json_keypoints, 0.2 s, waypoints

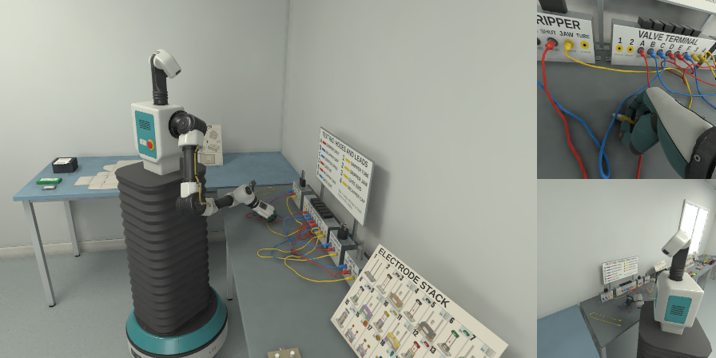R 317 -385 -5, 40 16 -90, 38 -92 0, 0, tips 19 36 105, 19 55 107, 7 44 66, -10 41 59, -22 40 54. Base. Camera -957 -1332 846, 74 56 -37, 61 -79 4
{"arm": {"points": [269.8, -404.0, 103.8, 313.4, -375.4, -4.7, 321.1, -393.9, -4.6], "thumb": [18.8, 35.6, 105.3], "index": [18.9, 55.4, 106.9], "middle": [6.7, 43.8, 66.5], "ring": [-10.2, 40.5, 59.4], "little": [-21.5, 39.9, 53.9]}, "base": [0.0, 0.0, 0.000]}

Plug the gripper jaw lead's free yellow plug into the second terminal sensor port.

{"arm": {"points": [267.2, -404.7, 102.0, 310.5, -376.6, -6.8, 318.0, -395.2, -6.7], "thumb": [20.8, 56.2, 92.9], "index": [24.0, 35.4, 92.9], "middle": [6.7, 43.9, 63.5], "ring": [-10.2, 41.5, 56.4], "little": [-21.0, 39.9, 52.8]}, "base": [0.2, 0.2, 0.000]}
